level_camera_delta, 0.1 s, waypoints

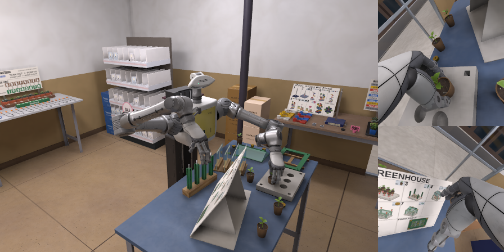R 35 529 984, 0 100 0, 53 0 -85, 104, tips 9 -10 133, 25 112 135, 6 113 135, -11 113 131. L 443 794 1186, -4 100 -1, -2 1 100, 36, tips 14 -23 134, 26 -75 135, 7 -75 135, -11 -46 60. Base. Camera 851, -1 37 93, 100 2 0

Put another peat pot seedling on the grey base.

R499500500500500500500t500500500m500500500 L500499499500500500485t500493499i500504499m500503499r500501500
